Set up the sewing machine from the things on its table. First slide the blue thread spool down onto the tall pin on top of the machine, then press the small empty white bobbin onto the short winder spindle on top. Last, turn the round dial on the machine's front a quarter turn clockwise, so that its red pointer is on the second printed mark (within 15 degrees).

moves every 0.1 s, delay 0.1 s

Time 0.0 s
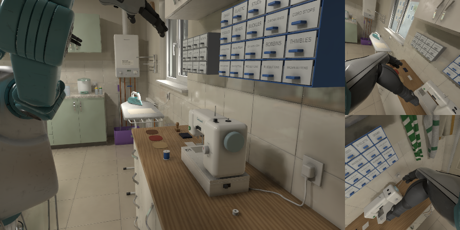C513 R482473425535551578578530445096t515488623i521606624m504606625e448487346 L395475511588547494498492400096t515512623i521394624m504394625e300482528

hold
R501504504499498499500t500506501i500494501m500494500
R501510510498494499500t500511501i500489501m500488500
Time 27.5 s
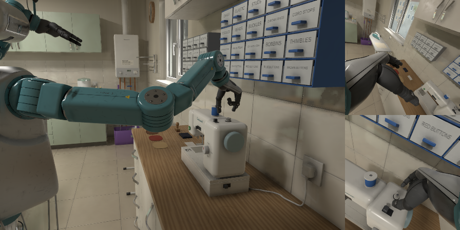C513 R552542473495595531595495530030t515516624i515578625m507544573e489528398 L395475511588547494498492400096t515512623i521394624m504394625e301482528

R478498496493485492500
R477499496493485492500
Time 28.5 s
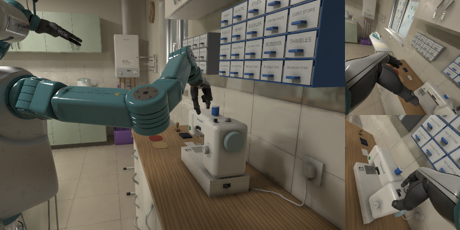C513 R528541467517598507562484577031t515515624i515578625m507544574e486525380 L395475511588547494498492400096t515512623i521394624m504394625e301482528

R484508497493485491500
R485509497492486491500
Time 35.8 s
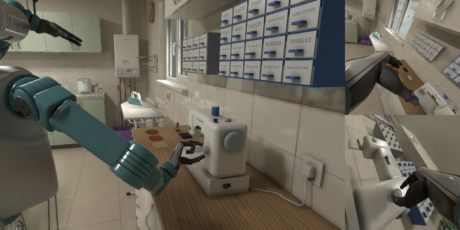C513 R526583467597500524487416553019t516524624i515571626m507545563e477560383 L395475511588547494498492400096t515512623i521394624m504394625e300481528

R467488492t499485500i500514499m500498507
R471485492m499500506
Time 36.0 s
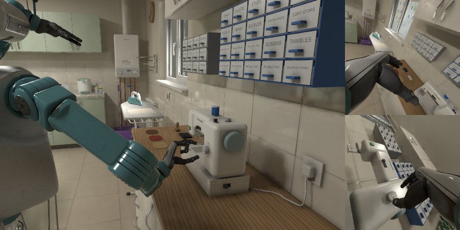C513 R520581465597500524487416553027t516518624i515577626m507544566e476558381 L396475511588547494498492400096t515512623i521394624m504394625e300481528

R478487494t500494500i500505500m499500505
R486491496
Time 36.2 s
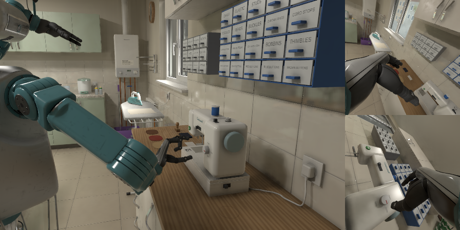C513 R513578463597500524487416553040t515509624i515585625m506543571e477556378 L395475511588547494498492400096t515512623i521394624m504394625e300481528

R493496499m500500502
R498499500
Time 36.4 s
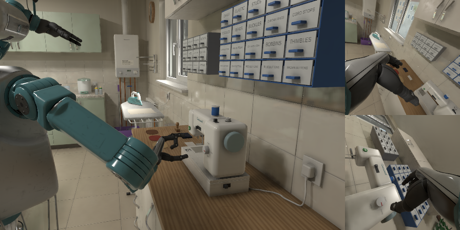C513 R510576462597500524487416553043t515507624i515587625m506543573e477555377 L395475511588547494498492400096t515512623i521394624m504394625e300481528

hold
hold
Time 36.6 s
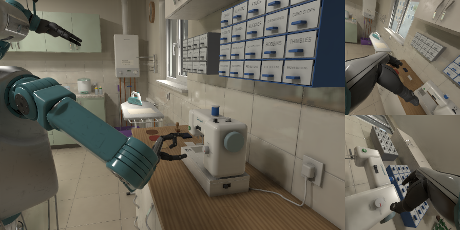C513 R509575462597500524487416553043t515507624i515587626m506543574e477555377 L395475511588547494498492400096t515512623i521394624m504394625e300481528

hold
hold
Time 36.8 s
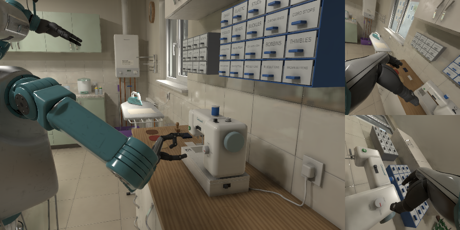C513 R509575462597500524487416553043t515507624i515587626m506543574e477555377 L395475511588547494498492400096t515512623i521394624m504394625e300481528

hold
hold
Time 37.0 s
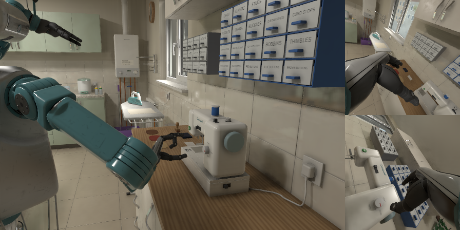C513 R509575462597500524487416553043t515507624i515587626m506543574e477555377 L395475511588547494498492400096t515512623i521394624m504394625e300481528

hold
hold
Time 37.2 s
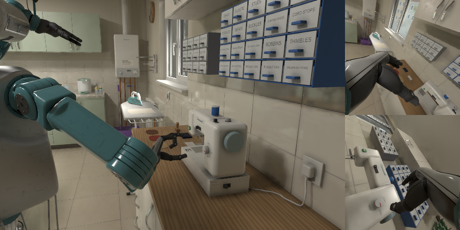C513 R509575462597500524487416553043t515507624i515587626m506543574e477555377 L395475511588547494498492400096t515512623i521394624m504394625e300481528

done
